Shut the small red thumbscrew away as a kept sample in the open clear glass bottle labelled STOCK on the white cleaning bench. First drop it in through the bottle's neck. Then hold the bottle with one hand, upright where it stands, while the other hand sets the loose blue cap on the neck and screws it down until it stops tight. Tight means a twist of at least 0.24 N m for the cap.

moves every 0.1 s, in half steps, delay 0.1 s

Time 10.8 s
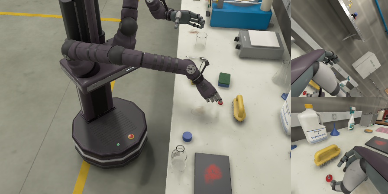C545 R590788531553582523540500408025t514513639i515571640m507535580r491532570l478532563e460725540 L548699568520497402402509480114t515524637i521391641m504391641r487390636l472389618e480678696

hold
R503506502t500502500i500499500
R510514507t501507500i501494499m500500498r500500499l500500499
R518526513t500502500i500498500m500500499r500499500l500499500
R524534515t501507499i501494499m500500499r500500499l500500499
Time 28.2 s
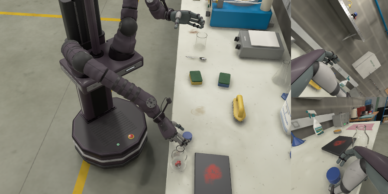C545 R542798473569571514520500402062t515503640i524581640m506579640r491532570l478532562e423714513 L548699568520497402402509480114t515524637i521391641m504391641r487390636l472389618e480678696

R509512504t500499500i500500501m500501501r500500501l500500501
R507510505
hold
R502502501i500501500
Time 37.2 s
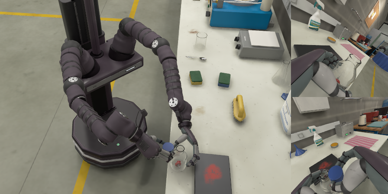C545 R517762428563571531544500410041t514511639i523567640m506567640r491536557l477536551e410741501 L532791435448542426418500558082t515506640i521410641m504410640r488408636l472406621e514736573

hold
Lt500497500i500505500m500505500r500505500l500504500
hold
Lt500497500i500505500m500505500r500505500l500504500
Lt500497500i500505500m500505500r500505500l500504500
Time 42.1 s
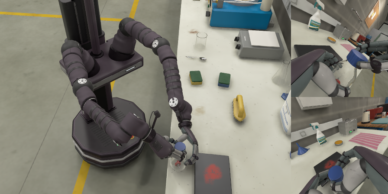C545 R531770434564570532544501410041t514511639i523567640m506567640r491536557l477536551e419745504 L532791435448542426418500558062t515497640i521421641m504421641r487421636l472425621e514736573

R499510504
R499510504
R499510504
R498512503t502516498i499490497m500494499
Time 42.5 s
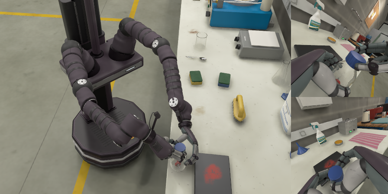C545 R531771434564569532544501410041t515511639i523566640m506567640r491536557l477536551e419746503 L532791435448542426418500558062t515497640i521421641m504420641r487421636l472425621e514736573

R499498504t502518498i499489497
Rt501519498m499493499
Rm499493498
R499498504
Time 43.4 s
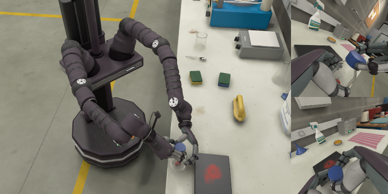C545 R531771434565570530540502408041t515511640i524566640m506567640r491536557l477536551e418745503 L532791435448542426418500558062t515497640i521421641m504420641r487421636l472425621e514736573

R496500517498558499500e463386511
R496500517498560499500
R496502517500562500500t502517498i498490497m500494498
R497502515502564501500t502519498i498488497m500492498
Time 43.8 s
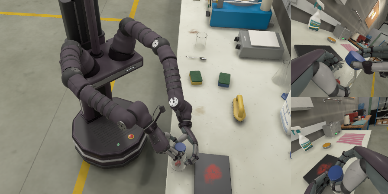C545 R531771435571570507509501400041t514511639i524567640m507567640r491536557l477536551e410728504 L532791435448543426418500558062t515497640i521421641m504420641r488421636l472425621e515736573

R498500513502566501500t502520497
R500500514500574500500
R503500517499584502500t502519497i498487496m499491497
R504500518499592502500
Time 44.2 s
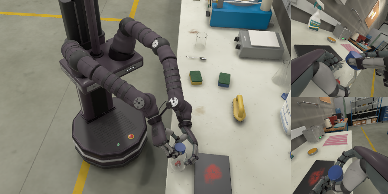C545 R530771435569570481472502404040t515512640i524567640m507567641r491536557l477536551e420711513 L532791435448542426418500558062t515497640i521421641m504420641r488421636l472425621e514736573

R507498517498594503500
R506498516499576502500
R505498513499552502500
R503500510499534502500
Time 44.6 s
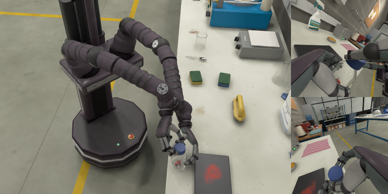C545 R530771435552570451431501428040t515511639i524566640m507566640r491536557l477536551e439713523 L532791435448542426418500558062t515497640i521421641m504420641r488421636l472425621e514736573

R503500507499524502500t503518498i498490497m500494498
R503500507500520500500t502514499i498491498m500496499
R501498506500518500500t502515498i499491497m500495498
Rt502518498i499490497m499494498
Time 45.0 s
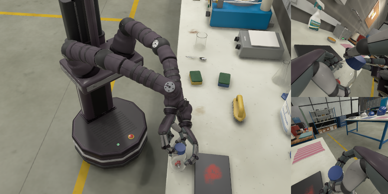C545 R530771436545570444422501438041t515511640i523566640m507566640r491536557l477536551e446719526 L532791435448542426418500558062t515497640i521421641m504420641r488421636l472425621e514736573

Rt502517498m499495498
Rt503515499i499491498
hold
hold
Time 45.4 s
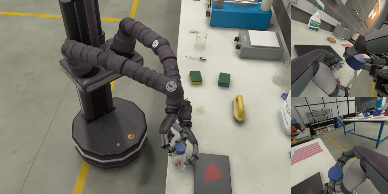C545 R530771436542570443419501441041t515511640i524566640m506566640r491536557l477536551e449722527 L532791435448542426418500558062t515497640i521421641m504420641r488421636l472425621e514736573

Rt502517498i498490497
Rt502519497i498489496m500493498
R497500500t502521497i498488496
Rt502518497i499489496m500494498
Rt502514498i499491497m500495498
Rt502515498
Rm500496499 Lt501470496
hold
Rt502517498i498490497m500495499
Rt501509499i499495498m500497499
Rt500501500i500499500m500499500
R497500500500492500500t500498500i500502500m500502500
R494500498500478500500t500496500i500504500m500504500
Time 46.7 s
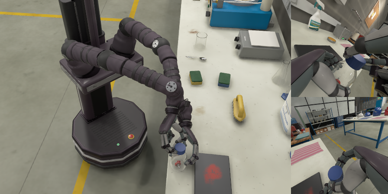C545 R530771436542570443419501441042t515509640i524567640m507567641r491536557l477536551e449722527 L532791435448542426418500558062t515497640i521421641m504420641r488421636l472425621e514736573

R492500494500456500500t500493500i500510500m500510500r500499502l500499502
R491498491500434500500m500509500r500498506l501497506
R490496490500418500500t500499500r500497509l501497508
R491496491502408501500t500503500r500497508l501497507
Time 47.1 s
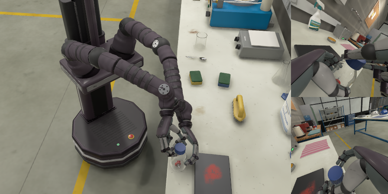C545 R530772435555570455437500423059t515503640i524576640m507576641r491534561l478534555e440715523 L532791435448542426418500558062t515497640i521421641m504420641r488421636l472425621e514736573

R493496493500408500500t500504500r500499506l500499505
R496494492500416500500
R499494492500424497500r500500502
R501492491500430497500l500500501e420612426
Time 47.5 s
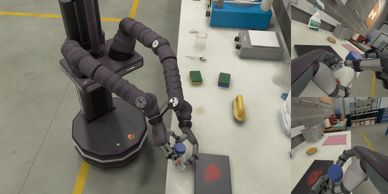C545 R530773435569572487481501402056t515506640i524577640m507577641r491533569l478532562e421711514 L532791435448543426418500558062t515497640i521421641m504420641r488421636l472425621e514736573

R501492488500432497500e441642431
R499488484500434497500e471660448
R496490482500436497500e511648471
R494496484500440497500e555624495
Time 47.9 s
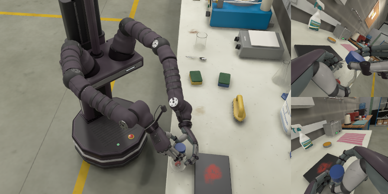C545 R532771435568572514519501402056t515507640i524577640m507577641r491532570l478532563e411730504 L532791435448543426418500558062t515497640i521421641m504420641r488421636l472425621e514736573

R495502489500450497500
hold
hold
hold
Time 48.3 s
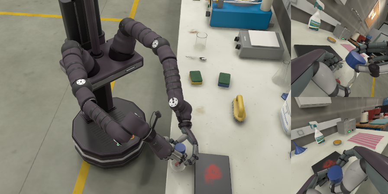C545 R531771434563571531543501410056t515507640i524577640m507577641r491532570l478532563e419746503 L532791435448543426418500558062t515497640i521421641m504420641r488421636l472425621e514736573

R499498504
hold
Rt500505500i500495500m500495500
hold
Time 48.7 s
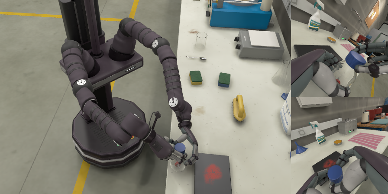C545 R531772434563571531544501410055t515507640i524577640m507577641r491532570l478532563e419746503 L532791435448543426418500558062t515497640i521421641m504420641r488421636l472425621e514736573

Rm500495500
Rt500498500i500496500m500495500
R498498503500502500500t500497500i500496500m500495500
Ri500496500m500495500
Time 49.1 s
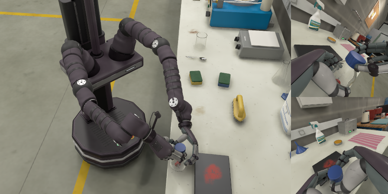C545 R531772434563571531544501410047t515509640i524571640m507570641r491532570l478532563e419746503 L532791435448542426418500558062t515497640i521421641m504420641r488421636l472425621e514736573

Ri500496500m500495500
Ri500496500m500495500
R498498506500504500500i500496500m500499500
R499496509500518500500t500502500i499500500m500499499
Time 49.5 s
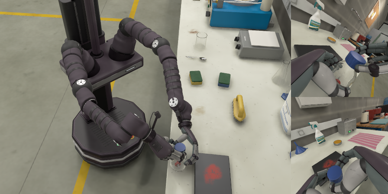C545 R531772434563571530543501410044t515507640i524566640m507565641r491532570l478532563e419746503 L532791435448542426418500558062t515497640i521421641m504420641r488421636l472425621e514736573

R497496510500534500500t500510499i499497499m499496498r500500499l500500499
R497496515500548500500t501516498i499494498m499492497r500500496l500500497
R496500517500556500500t502519497i499491497m499490496e468398507
R496500517500560500500t502517498r500500496l500500497
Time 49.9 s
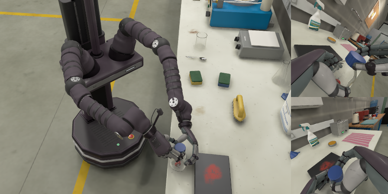C545 R531771434568571518525501403040t514511639i524566640m506566641r491532567l478532561e412741502 L532791435448543426418500558062t515497640i521421641m504420641r488421636l472425621e515736573

R497500515500562500500t502518498i499489497m500487496r500501496l500501497
R497500515500564500500l500501497
R498500513499568502500r500501497l500501497
R501500516499578502500m499488496r500501497l500501497
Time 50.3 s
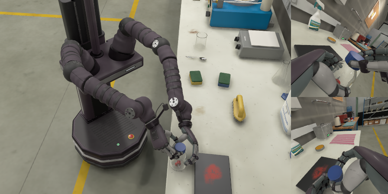C545 R530772435570571494491501400040t515511640i524565640m507565641r491533563l478533557e413721507 L532791435448542426418500558062t515497640i521421641m504420641r488421636l472425621e515736573

R504498515499586502500
R507498517499594502500r500501497l500501497
R507498517499594502500
R508498516499584502500t501520497m500490496r500502498l499501498
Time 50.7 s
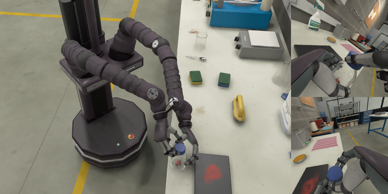C545 R530772435560571463446501416040t515510640i524565640m506564641r491534559l478534553e428714516 L532791435448542426418500558062t516497640i521421641m504420641r488421636l472425621e514736573

R507498515499566502500
R504498512499542502500
hold
hold
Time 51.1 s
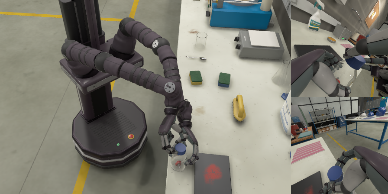C545 R530772435543571444421500439040t515510640i524565640m506564641r491536558l477535552e446722524 L532791435448542426418500558062t516497640i521421641m504420641r488421636l472425621e514736573

hold
hold
hold
Ri498492498l500501500
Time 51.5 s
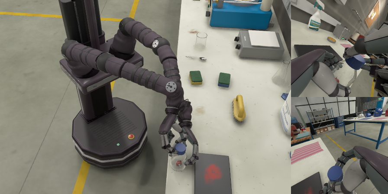C545 R530772436542571444420500440040t515510640i524565640m506564641r491536558l477535552e448724525 L532791435448542426418500558062t516497640i521421641m504420641r488421636l472425621e514736573

Rt501509499i499496499m500495498
R499498502500496500500t500499500i501500500m500501500l500499500
R497498500500484500500t500497500i501502500m500502500l500499500
R495498497500466500500t500496500i500504500m500504500
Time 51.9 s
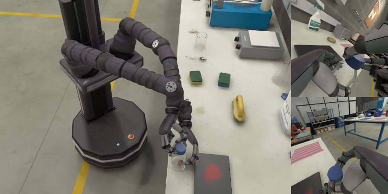C545 R531772436542571444420500439042t515509640i524566641m507565641r491536558l477535552e448724525 L532791435448542426418500558062t516497640i521421641m504420641r488421636l472425621e514736573

R490500493500442500500t500493500i500511500m500513500r500498503l500499503
R490500490500424500500t500496500i499510500r500497507l501498505
R490500490501412498500t500501500m500507500r500496508l500499507
R491498491503408500500t500504500r500499507l500499506
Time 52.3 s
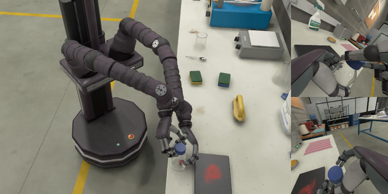C545 R530772435557572460443499418060t515503640i524576641m507578641r491533563l478533556e435716519 L532791435448542426418500558062t516497640i521421641m504420641r488421636l472425621e514736573

R494496491501412498500r500499505l500499505
R496494492501422498500r500500504
R499494492500428497500
R501492491500432497500l500500501e446618445 Lt499471496r500505499
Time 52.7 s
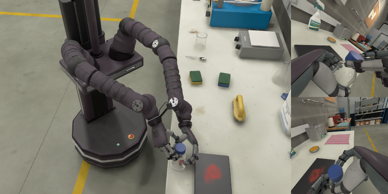C545 R531773435569572492488501401056t515506640i523577641m507577641r491532569l478532562e417717510 L532791435448543426418500558062t516497640i521421641m504420641r488421636l472425621e514736573

R499492487498434496500e471644450
R499492484501436496500e504648471
R494496484501438496500
R496502488501444496500
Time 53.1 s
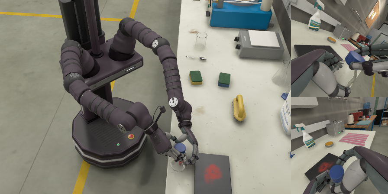C545 R531771435567572517524501403056t515507640i523577641m507577641r491532570l477532563e411735502 L532791435448543426418500558062t516497640i521421641m504420641r487421636l472425621e514736573

R498504496501462496500
hold
R499500504
hold
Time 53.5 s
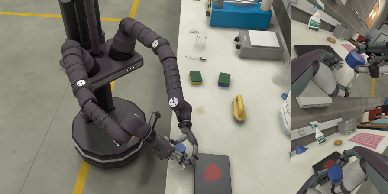C545 R531772434563571531544500410056t515507640i523577641m507577641r491532570l477532563e419747503 L532791435448543426418500558062t515497640i521421641m504420641r487421636l472425621e514735573

hold
R499498504t500502500i500498500m500497500
Rt500505500i500495500m500495500
R499498504499502502500m500495500
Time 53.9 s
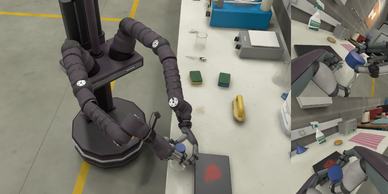C545 R531772434563571531544500410054t515507640i523576641m507576641r491532570l477532563e419747503 L532791435448542426418500558062t515497640i521421641m504420641r487421636l472425621e514735573

R498498503i500495500m500495500
Rt500497500i500495500m500495500
R498498503500502500500i500495500m500495500
Ri500495500m500495500
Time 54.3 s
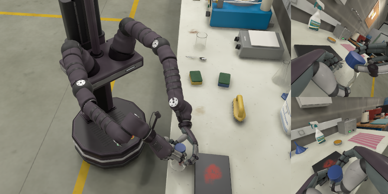C545 R531772434563571531543500410046t515509640i523569641m507569641r491532570l477532563e419747503 L532791435448542426418500558062t515497640i521421641m504420641r487421636l472425621e514736573

R499498504500504500500i500495500m500495500
R499496509500516500500t500501500i500499500m500499500
R497496510500532500500t500508500i500497499m500497499r500500499l500500499
R497496515500548500500t501516499i499494498m499494497r500500496l500500497
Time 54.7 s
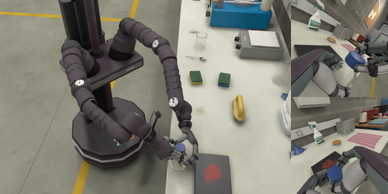C545 R531772434565571528539501408044t515508640i524567641m507566641r491532570l477532563e417746503 L532791435448542426418500558062t515497640i521421641m504420641r487421636l472425621e515735573

R496498517500556500500t501519497i499491497m499491496
R496500517500560500500m499490496r500500496l500501497e491384520
R496500517500564500500t502519497i499489497m500488496r500501496l500501497e523380536
R497500515500566500500l500501497
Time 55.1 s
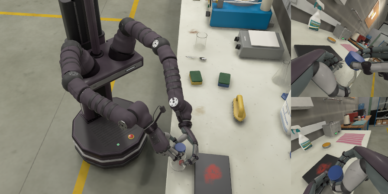C545 R531772435570571507509501400040t514511639i524567641m506567641r491532565l477532559e410733502 L532791435448542426418500558062t515497640i521421641m504420641r487421636l472425621e515736573

R498500513499572502500r500501497l500501497
R500500514499580502500i498489497r500501497l500501497
R503498517499588502500
R506498516499594502500r500501497l500501497
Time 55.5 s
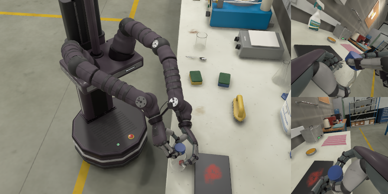C545 R530772435567571479469501405040t515511639i524566640m507566641r491534561l477534555e418717510 L532791435448542426418500558062t515497640i521421641m504420641r487421636l472425621e514736573

R507498517499590502500
R507498515499568502500r500501498l500501498
R504498512499546502500
R501498508499528502500r500502499
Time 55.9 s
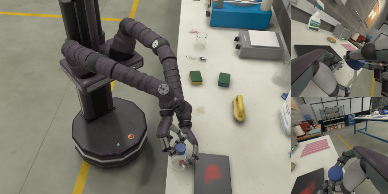C545 R530772435551571451431500428040t515510640i523566640m506565641r491535558l477535552e437719519 L532791435448542426418500558062t515497640i521421641m504420641r487421636l472425621e514736573

R500498507499522502500 L498498503
R501498506500518500500
R501498506500516500500
R499498504500512500500
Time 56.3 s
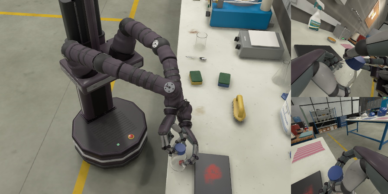C545 R530772436544571445422500437040t515511640i523566640m506565641r491537557l477535552e445723523 L532791435448542426418500558062t515497640i521421641m504420641r487421636l472425621e514736573

hold
hold
hold
Rt502518498i499491498m500490497
R499498502500496500500t501508499i500496499m500496498
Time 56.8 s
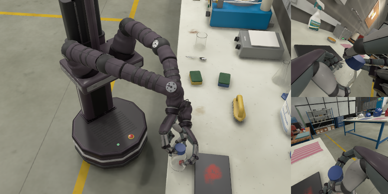C545 R530772436542571443420500440040t515511640i523566640m506565641r491537557l477535552e448725525 L532791435448542426418500558062t515497640i521421641m504420641r487421636l472425621e514736573

R496498499500482500500t500499500i500501500m500501500
R495498497500466500500t500497500i500502500m500502500
R490498493500442500500t500495500i500504500m500504500 L498498503
R490498490500424500500t500493500i500510500m500512500r500498504l500498503 Lt498471496r501505499
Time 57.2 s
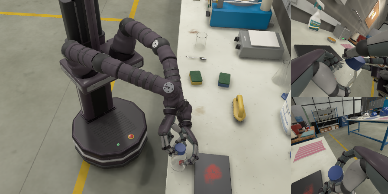C545 R531772435548571448427500432045t515508640i524568641m507567641r491537557l477535552e443722522 L532791435448542426418500558062t515497640i521421641m504420641r487421636l472425621e514736573

R490498490501410498500t500497500m500510500r500498506l501497506
R491498491503406500500t500501500m500506500r500498506l500497508
R494498491501412498500t500504500i500501500r500499507l500499506
R497494490501420498500r500498506l500500504
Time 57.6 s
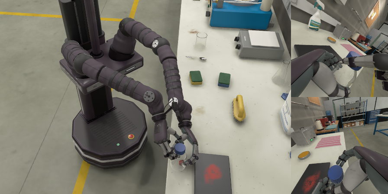C545 R530773435565572477467500406058t515505640i524577641m507578641r491534564l478532559e424715513 L532791435448542426418500558062t515497640i521421641m504420641r488421636l472425621e514736573

R499494492500428497500r500498505
R500492490500432497500l500500502 L500498503
R499492487498434496500e477630459
R500492486501436496500e509636477
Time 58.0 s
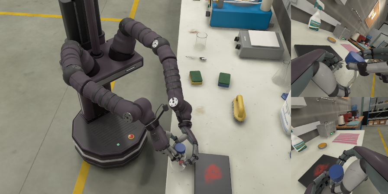C545 R531772435569572506507501400056t515507640i524577641m507578641r491532570l478532562e412726505 L532791435448542426418500558062t515497640i521421641m504420641r488421636l472425621e514736573

R498496486501440496500e545622492
R498500489501446496500
R498504496501464496500
R499506502500480497500
